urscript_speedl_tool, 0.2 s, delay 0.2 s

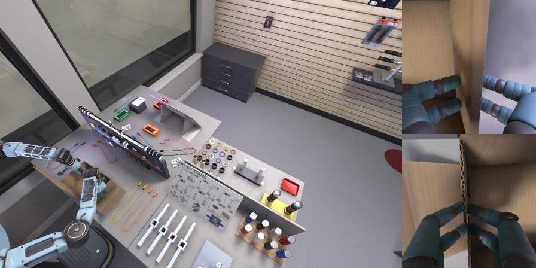R -608 1112 368, -9 98 -15, -85 0 53, 0, tips 19 -11 131, 19 3 123, -19 7 126, -19 -7 126. L -812 1116 520, 0 100 0, -87 0 50, 20, tips 19 19 107, 19 -17 105, -19 -17 105, -19 18 107. Base. Camera 1930, 2 79 62, 100 -3 0

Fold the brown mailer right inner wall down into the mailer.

speedl(in_tool([0.000, 0.000, 0.000, 0.00, 0.00, 0.00]), a=5) # right
rq_move(255) # right
set_thumb([0.000, 0.000, 0.000]) # right
set_index([0.000, 0.000, 0.000]) # right
set_middle([0.000, 0.000, 0.000]) # right
set_ring([0.000, 0.000, 0.000]) # right
speedl(in_tool([-0.002, -0.003, 0.009, -0.03, 0.00, 0.00]), a=5) # left
rq_move(201) # left
set_thumb([0.000, 0.000, 0.000]) # left
set_index([0.000, 0.000, 0.000]) # left
set_middle([0.000, 0.000, 0.000]) # left
set_ring([0.000, 0.000, 0.000]) # left
set_base([0.000, 0.000, 0.00])
